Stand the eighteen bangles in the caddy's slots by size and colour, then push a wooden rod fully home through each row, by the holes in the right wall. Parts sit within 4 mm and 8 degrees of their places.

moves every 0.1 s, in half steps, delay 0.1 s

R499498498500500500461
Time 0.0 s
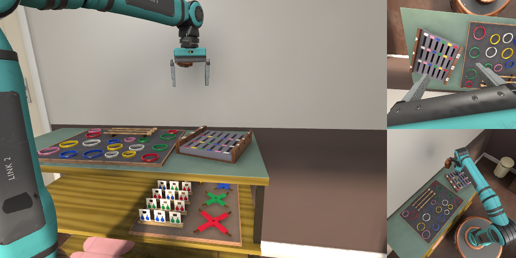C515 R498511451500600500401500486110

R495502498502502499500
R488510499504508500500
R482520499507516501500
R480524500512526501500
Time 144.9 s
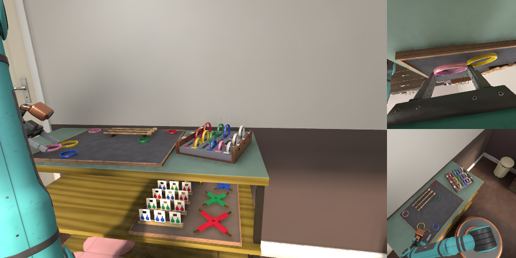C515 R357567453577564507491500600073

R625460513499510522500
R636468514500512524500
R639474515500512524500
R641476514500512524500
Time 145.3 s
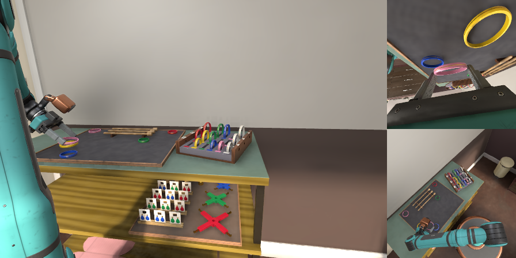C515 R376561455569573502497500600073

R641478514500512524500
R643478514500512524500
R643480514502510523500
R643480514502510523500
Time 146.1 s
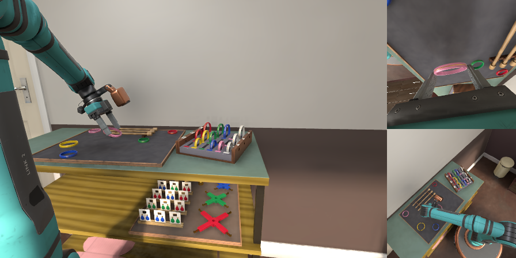C515 R420555460546589495510501600073

R642480516504512522500
R641480514504512522500
R641478514504512522500
R641480514506512522500
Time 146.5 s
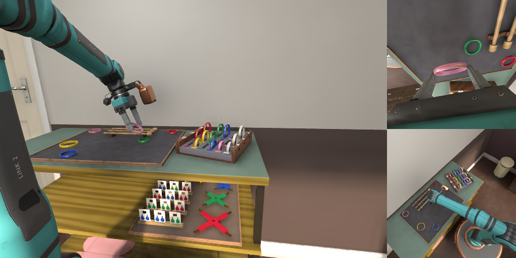C515 R442552462533594494516500599073

R642478516506512523500
R642480516506512523500
R642480516506512523500
R644480515506510522500
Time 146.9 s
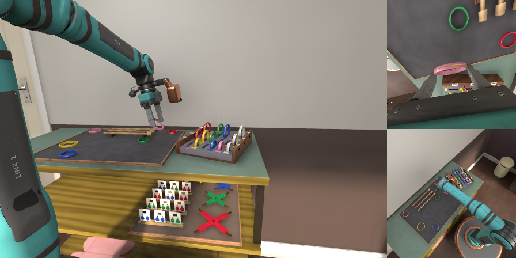C515 R465549464520598495523500597073

R641480514506510522500
R641480514506510523500
R641480514506512523500
R641480514508512523500
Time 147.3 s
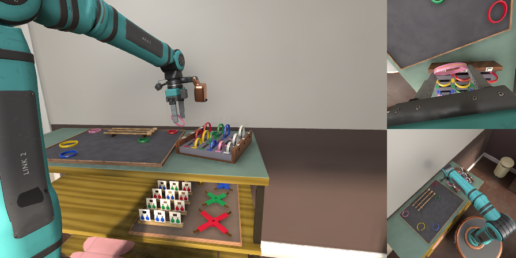C515 R487546467506600498528500596073

R641480514508512523500
R639480515508512523500
R639480515508512523500
R641486514508512523500
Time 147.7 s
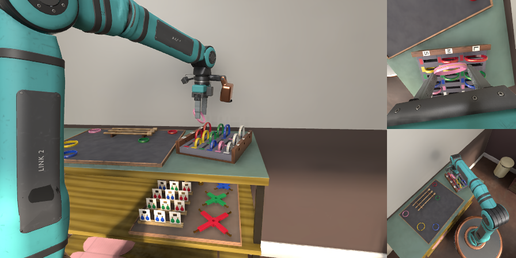C515 R510543469493600502535500594073

R638496513510512522500
R636516512510512522500
R624540511510512522500
R599562509509510520500
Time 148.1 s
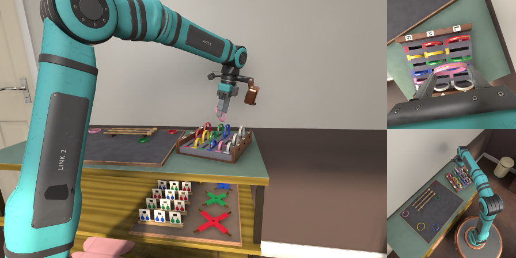C515 R532543471481598508541500591073

R570576508508510518500
R538572502508508512500
R518560501506506508500
R505538497
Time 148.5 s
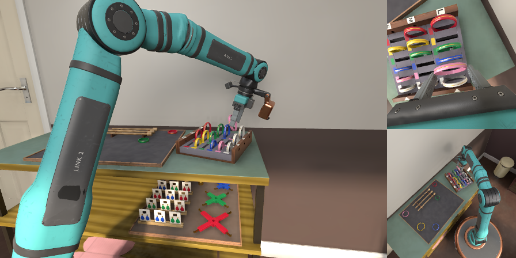C515 R543555473472595514545500589073

hold
hold
hold
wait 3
R495496498
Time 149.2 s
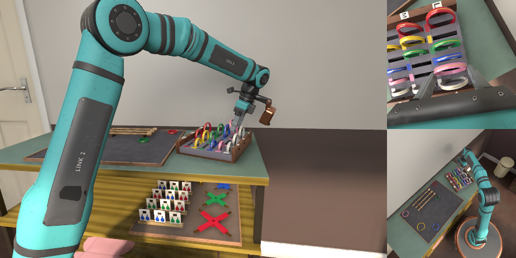C515 R544559473471595515546500589073

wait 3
R499496498
hold
hold
R497498499
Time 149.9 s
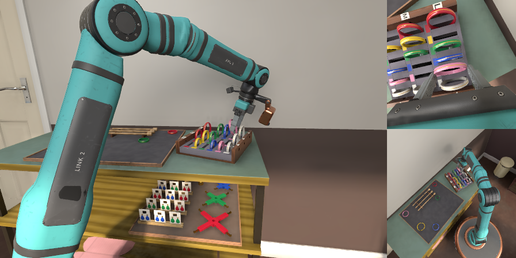C515 R543559473471595515546500589073

R496500500
R495502503
R493504503
R490504502
R490504502
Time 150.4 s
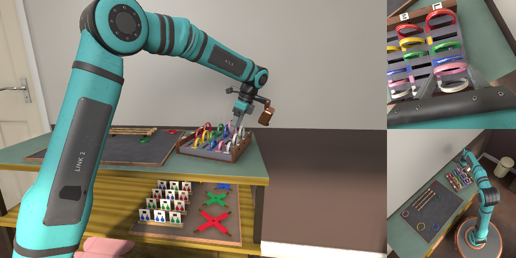C515 R543560473471595515546500589073

R492504502
R496504500
R501504497498500496500
R507502492496500491500
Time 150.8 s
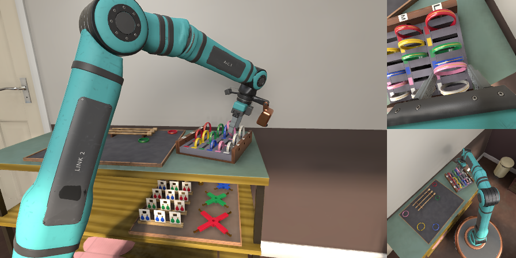C515 R542561474471595515546500589073

R513500490492500484500
R516500488489500476500
R517500490485500472500
R512504492485500472500
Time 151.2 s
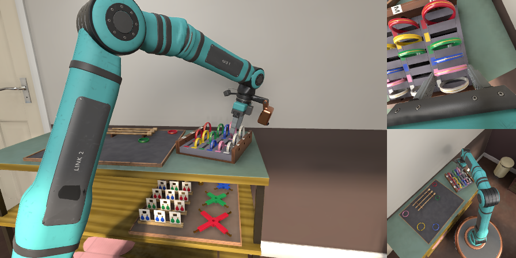C515 R544561473479597511546500589073

R506508495486500474500
R501510497489500476500
R501512497490500478500
R499510498491500480500
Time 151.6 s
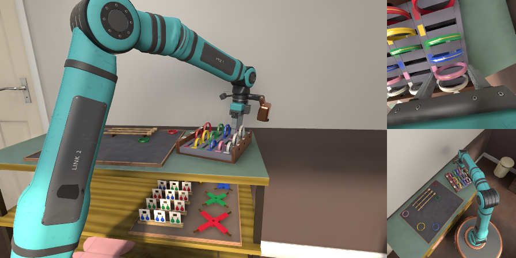C515 R545563472493600503546500589073

hold
R499502498497498493500
hold
hold
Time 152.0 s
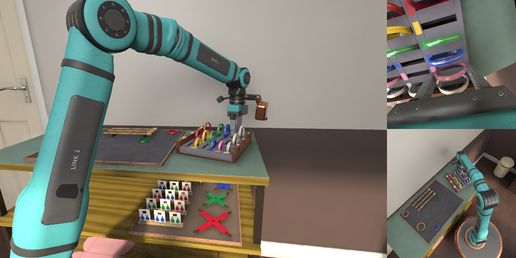C515 R545564472500600500546500589073

R499496498500498500507
hold
hold
R497482497
R495464498499500498500
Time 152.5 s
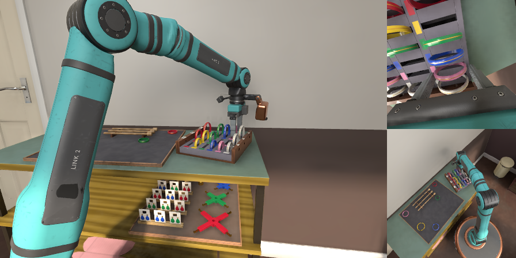C515 R545564472500600499546500589080

R486436498497500495500
R471414498495498489503
R442406498493498485500
R412410496492496484500
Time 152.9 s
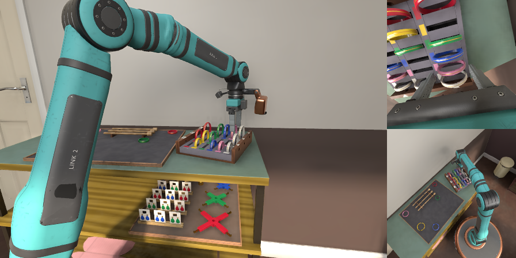C515 R544557472502600498546500589083

R386432495492496484500
R369458497492496484500
R360484496492496484500
R358498497492496484500
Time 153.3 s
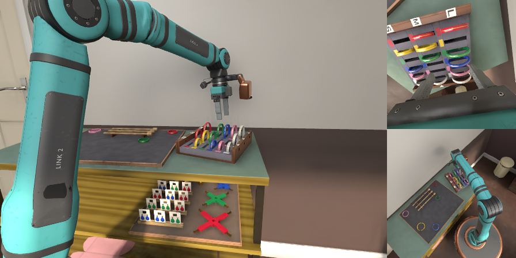C515 R528545472511599494544500590083

R355506496492496482500
R355510496492498482500
R355512496492498484500
R355512496492496484500
